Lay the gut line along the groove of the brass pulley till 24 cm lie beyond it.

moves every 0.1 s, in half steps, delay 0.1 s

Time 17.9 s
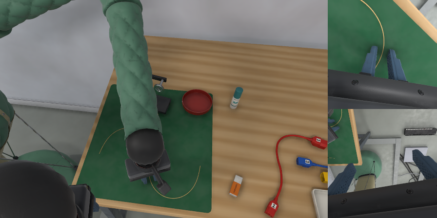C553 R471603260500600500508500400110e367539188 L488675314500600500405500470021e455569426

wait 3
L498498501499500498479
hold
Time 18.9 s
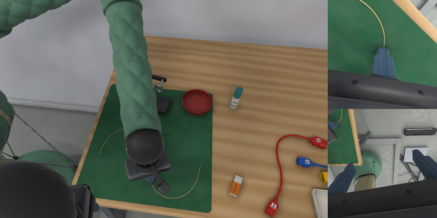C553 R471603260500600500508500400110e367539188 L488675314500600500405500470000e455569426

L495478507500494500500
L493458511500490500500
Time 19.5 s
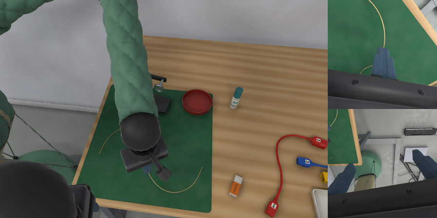C553 R471603260500600500508500400110e367539188 L486662318500600500409500457000e451562430

L471416565500462500500e461446556
L463422577500460500500e455448565
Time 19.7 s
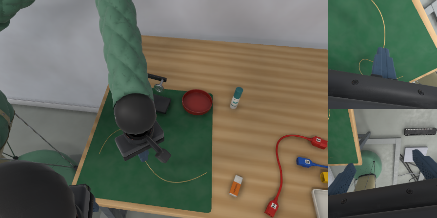C553 R471603260500600500508500400110e367539188 L483654324501600500416501447000e447555435

L458426587498458501500e449448573
L457430593498456501500e446450576
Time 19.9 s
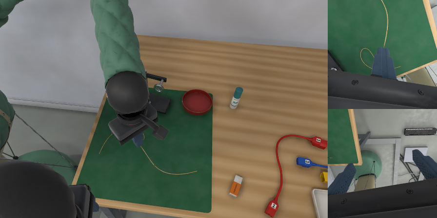C553 R471603260500600500508500400110e367539188 L480646332501600500424501435000e442548443

L458432594501456502500e442454574
L460434593501458502500e441460572
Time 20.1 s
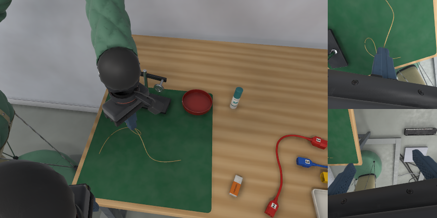C553 R471603260500600500508500400110e367539188 L475639342501600499436500423000e435542452

L462438589501460502500e439466571
L469442582501466502500e444472564
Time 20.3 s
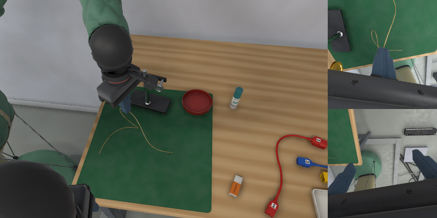C553 R471603260500600500508500400110e367540188 L471632351501600499448500415000e428537460

L478452577501472502500e451482556
L488460570500480500500e461492550
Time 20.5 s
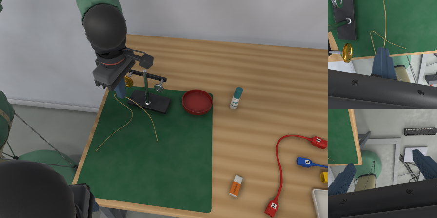C553 R471603260500600500508500400110e367540188 L468627359500600500458500409000e421533468

L496468561500486500500e472500544
L502476550501492502500e483506532
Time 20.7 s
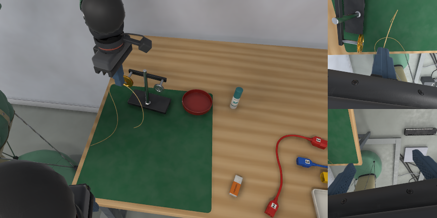C553 R471603260500600500508500400110e367540188 L468623366501600500464500407000e415532474

L504482543501494502500e488508523
L503488532e494506515
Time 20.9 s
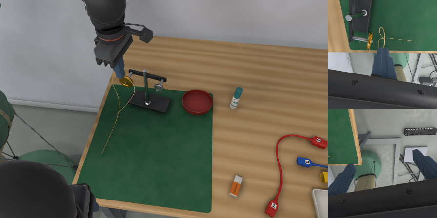C553 R471603260500600500508500400110e367540188 L468621371500600500467500406000e412532478

L501490520
L499494511
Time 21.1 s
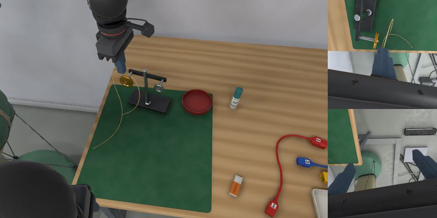C553 R471603260500600500508500400110e367540188 L469620374500600500468500405000e410532481

hold
hold
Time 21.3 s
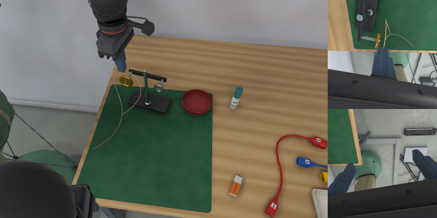C553 R471603260500600500508500400110e367540187 L469620374500600500468500405000e410532482

hold
hold
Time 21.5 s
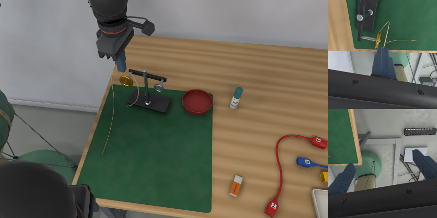C553 R471603260500600500508500400110e367540187 L469620374500600500468500405000e410532482

hold
hold
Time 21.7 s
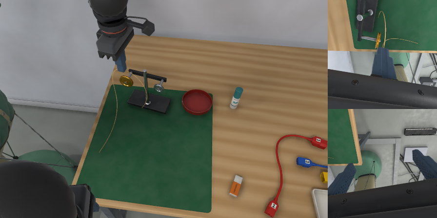C553 R471603260500600500508500400110e367540188 L469620374500600500468500405000e410532482

hold
hold
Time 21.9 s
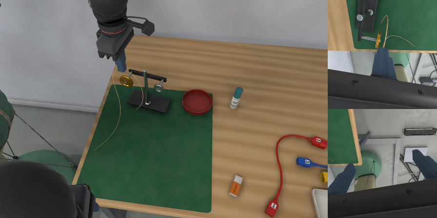C553 R471603260500600500508500400110e367540188 L469620374500600500468500405000e410532482

hold
hold
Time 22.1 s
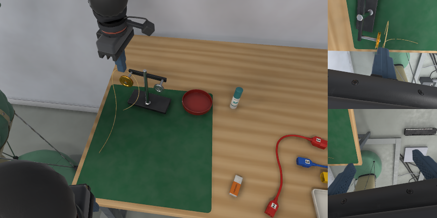C553 R471603260500600500508500400110e367540188 L469620374500600500468500405000e410532482

hold
hold
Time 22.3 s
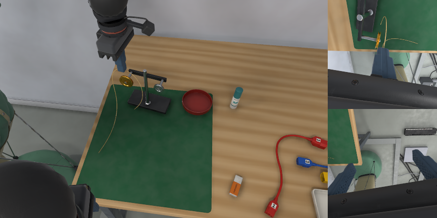C553 R471603260500600500508500400110e367540188 L469620374500600500468500405000e410532482

hold
hold
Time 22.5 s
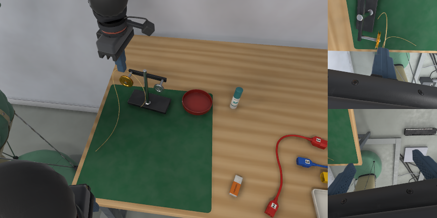C553 R471603260500600500508500400110e367540188 L469620374500600500468500405000e410532482

hold
hold
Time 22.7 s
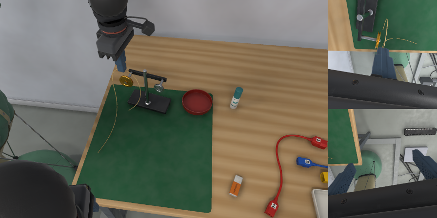C553 R471603260500600500508500400110e367540188 L469620374500600500468500405000e410532482

hold
hold
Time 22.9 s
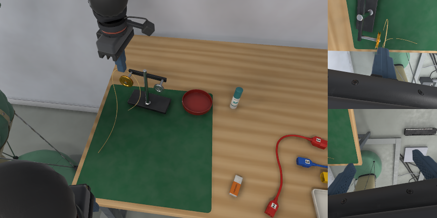C553 R471603260500600500508500400110e367540188 L469620374500600500468500405000e410532482

hold
hold
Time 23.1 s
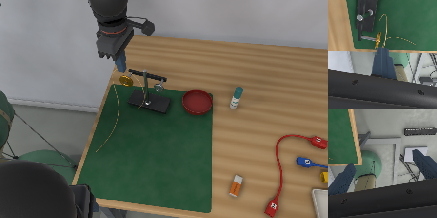C553 R471603260500600500508500400110e367540188 L469620374500600500468500405000e410532482

hold
hold
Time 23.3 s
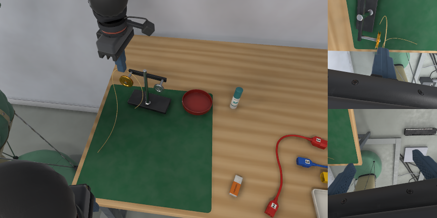C553 R471603260500600500508500400110e367540188 L469620374500600500468500405000e410532482

hold
hold
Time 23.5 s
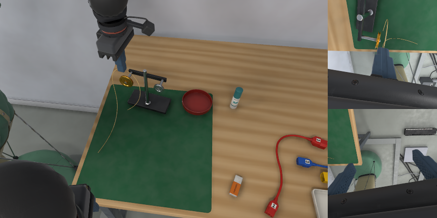C553 R471603260500600500508500400110e367540188 L469620374500600500468500405000e410532482

hold
hold
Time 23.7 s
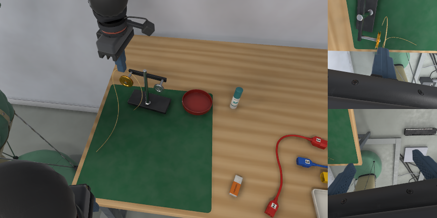C553 R471603260500600500508500400110e367540188 L469620374500600500468500405000e410532482

hold
hold
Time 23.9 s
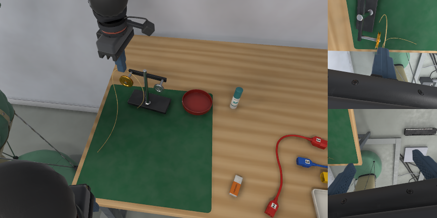C553 R471603260500600500508500400110e367540188 L469620374500600500468500405000e410532482

hold
hold
